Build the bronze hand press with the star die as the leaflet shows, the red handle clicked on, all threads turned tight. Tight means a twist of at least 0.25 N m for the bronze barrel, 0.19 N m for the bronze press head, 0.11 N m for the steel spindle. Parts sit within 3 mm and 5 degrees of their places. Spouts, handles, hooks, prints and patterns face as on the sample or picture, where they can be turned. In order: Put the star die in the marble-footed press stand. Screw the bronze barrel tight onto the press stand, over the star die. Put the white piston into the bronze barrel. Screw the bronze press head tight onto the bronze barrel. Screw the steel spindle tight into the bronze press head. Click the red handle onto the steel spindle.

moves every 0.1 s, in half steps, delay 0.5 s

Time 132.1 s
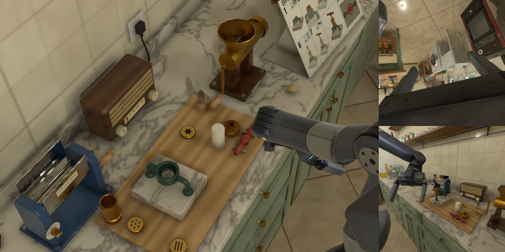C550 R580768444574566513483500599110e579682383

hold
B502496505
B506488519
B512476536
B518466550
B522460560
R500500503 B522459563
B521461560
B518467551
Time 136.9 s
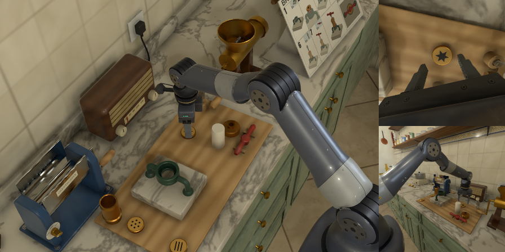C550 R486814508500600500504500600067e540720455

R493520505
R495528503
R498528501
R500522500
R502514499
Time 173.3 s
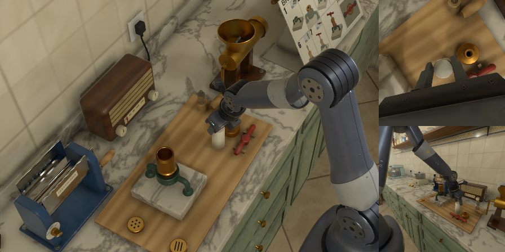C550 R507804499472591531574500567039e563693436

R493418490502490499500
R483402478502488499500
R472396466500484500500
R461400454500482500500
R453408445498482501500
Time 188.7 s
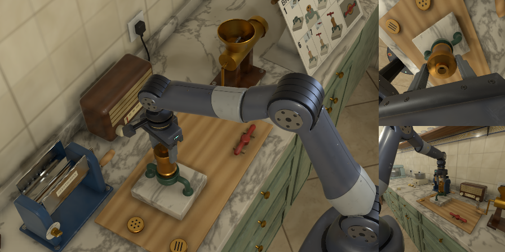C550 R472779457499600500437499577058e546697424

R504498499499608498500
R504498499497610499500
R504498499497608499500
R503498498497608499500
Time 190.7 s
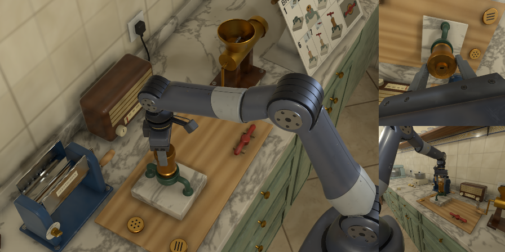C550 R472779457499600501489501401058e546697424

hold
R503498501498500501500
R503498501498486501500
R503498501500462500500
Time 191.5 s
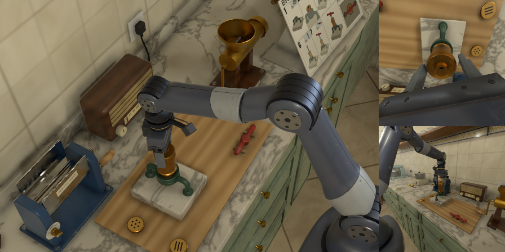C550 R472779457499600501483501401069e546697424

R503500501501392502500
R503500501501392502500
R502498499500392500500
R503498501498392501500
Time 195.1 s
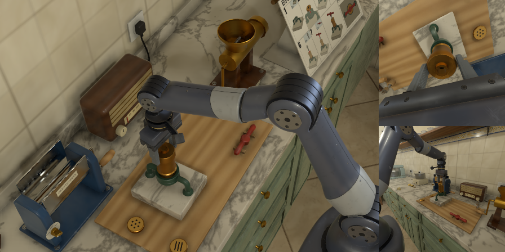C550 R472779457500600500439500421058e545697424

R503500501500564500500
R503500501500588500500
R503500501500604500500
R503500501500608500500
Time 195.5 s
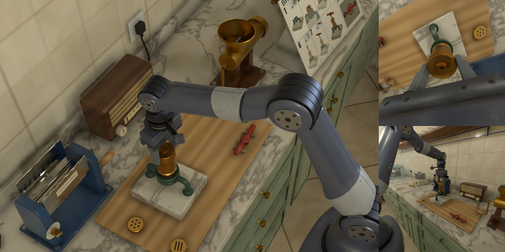C550 R472779457499600500438500421058e546697424

R503500501499608498500
R503500501499608498500
R503500501501608497500
R503500501501608497500
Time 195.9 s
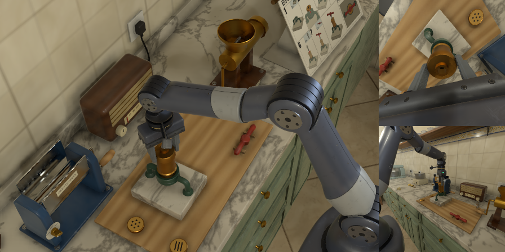C550 R472779457499600500410499457058e546697424

R503500501501608497500
R504500499499610498500
R504500499499610498500
R504500499499606498500
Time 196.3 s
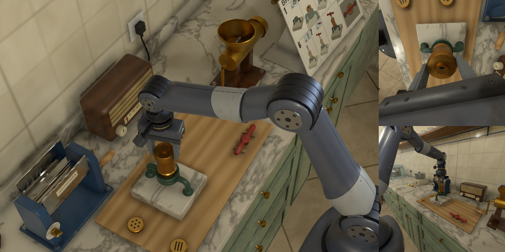C550 R472779457499600500411499545058e546697424

R504500499499606498500
R504500499499608498500
R504500499499610498500
R504500499497610499500
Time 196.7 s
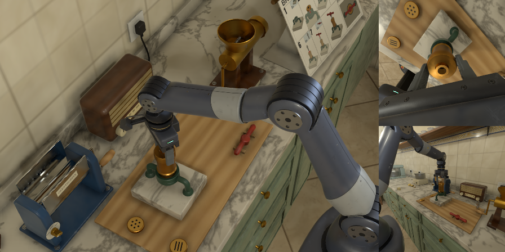C550 R472780457499600501474499596058e546697424

R504500499500608500500
R504500499500608500500
R503500498500608500500
R503500498500608500500
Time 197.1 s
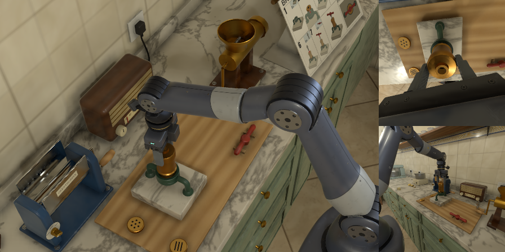C550 R472780457499600501552499585058e545697424

R503500498500608500500
R503500498500608500500
R503500498500608500500
R502500499500606500500
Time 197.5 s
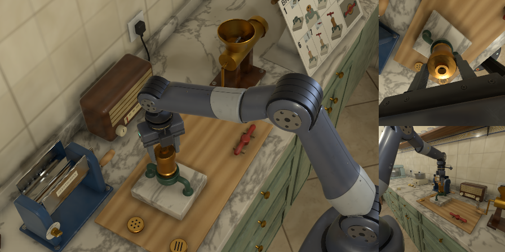C550 R472780457499600501595500530058e545697424

R502500499500608500500
R502500499500610500500
R502500499499598498500
R502500499499578498500
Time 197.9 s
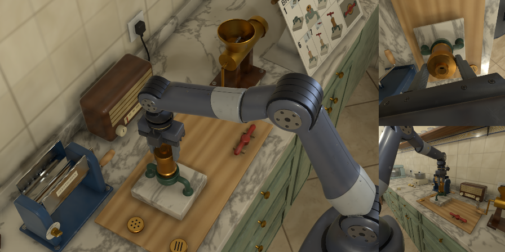C550 R472780457499600501587501450058e546697424

R502500499499550498500
R502500499500522500500
hold
hold
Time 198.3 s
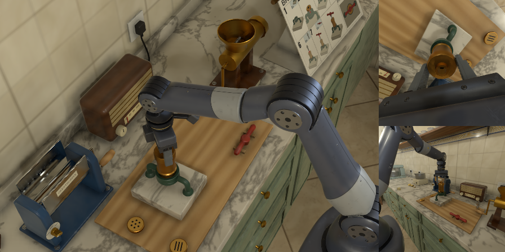C550 R472780457499600501523501403058e546697424

R503500501500500500511
hold
hold
hold
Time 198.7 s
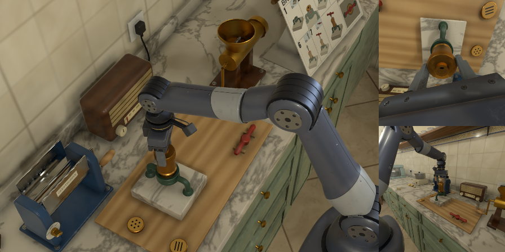C550 R472780457499600501483501401058e546697424

R502498499500496500500
R502498499500476500500
R503498501500450500500
R503498501498422501500
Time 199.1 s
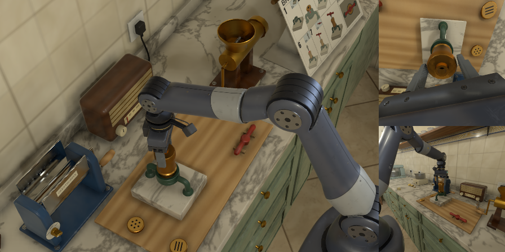C550 R472780457499600501483501401068e546697424

R503498501498402501500
R503498501500394500500
R503498501501392502500
R502498499498392501500
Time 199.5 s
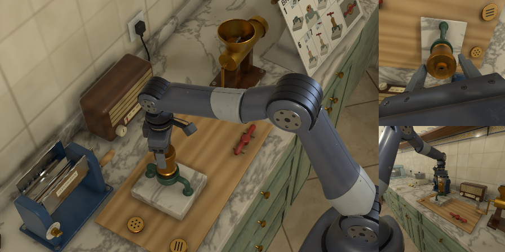C550 R472780457500600501496501400069e545697424

R503498501500392500500
R503500501500390500500
R502498499498392501500
R502498499498390501500
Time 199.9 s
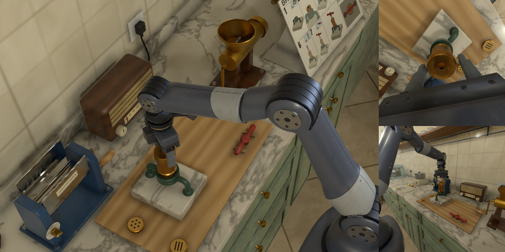C550 R472780457500600500556501417069e545698424

R503498501501392502500
R503498501501392502500
R503498501500392500500
R503500501500392500500
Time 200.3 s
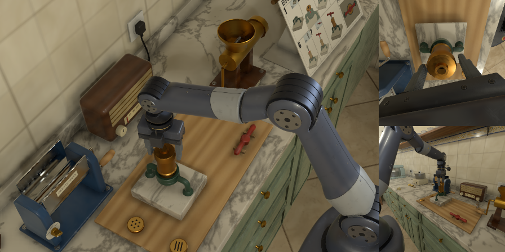C550 R472780457500600501599500484069e545697424

R503500501500392500500
R503498501500392500500
R503498501498390501500
R502498499498392501500
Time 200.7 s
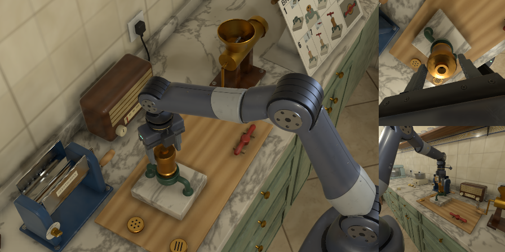C550 R472780457499600501572500570069e546697424

R503498501500392500500
R503498501500392500500
R503498501500392500500
R502498499501392502500
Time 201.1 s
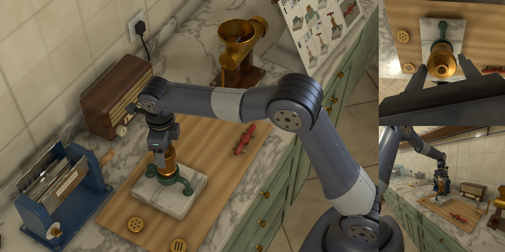C550 R472780457499600501508499600069e546697424

R502498499499392503500
R503498501498392501500
R503500501500392500500
R503500501501392502500
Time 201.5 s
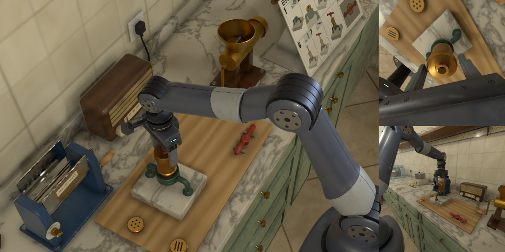C550 R472780457500600500433500574069e545698424

R503498501501396502500
R503498501500414500500
R502498499500434500500
R502500499500462500500
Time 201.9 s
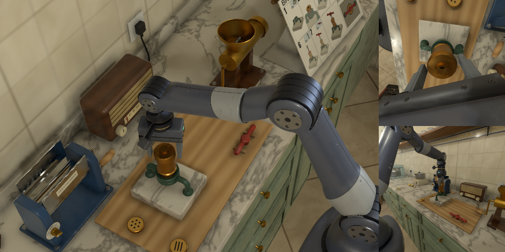C550 R472780457499600500400499501069e546697424

R503498501
hold
R503498501498502501460
R502498499498500501460
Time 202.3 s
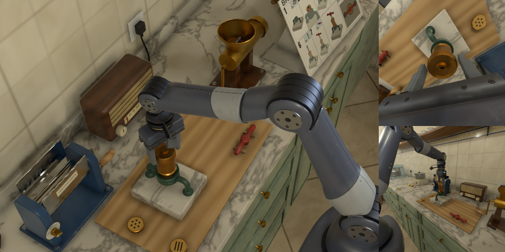C550 R472780457500600501430500428069e546697424

R503498501500500500460
R503498501500500500460
R503498501500504500490
R503500501500526500490
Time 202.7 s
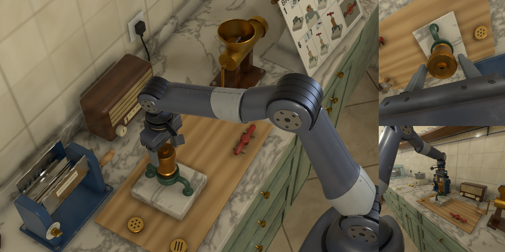C550 R472780457500600501439500421069e546697424

R503500501500552500490
R503500501502578499500
R503500501502598499500
R503500501502606499500
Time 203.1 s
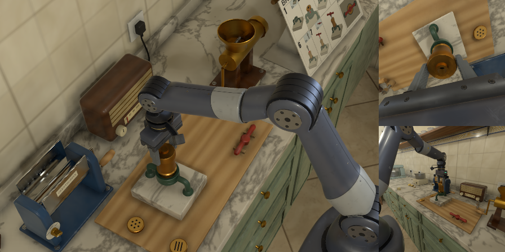C550 R472780457499600500439500421058e546697424

R503500501501608497500
R503500501501610497500
R503500501501606497500
R503500501501608497500
